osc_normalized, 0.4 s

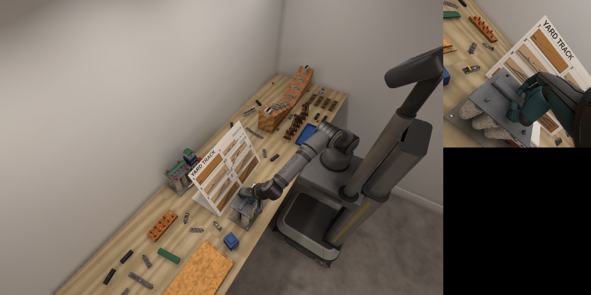R 309 491 138, 2 2 -100, 100 0 2, 7, tips 14 25 90, 15 51 92, 5 38 53. Base. Camera 49 900 1091, 44 -48 -76, -80 -60 -8

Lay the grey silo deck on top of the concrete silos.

[0.007, 0.005, -0.085, 0.004, -0.026, 0.000, 1.00, 0.000, 0.000, 0.000, 0.000, 0.000, 0.000, 0.000, 0.000, 0.000, 0.000, 0.000, 0.000]
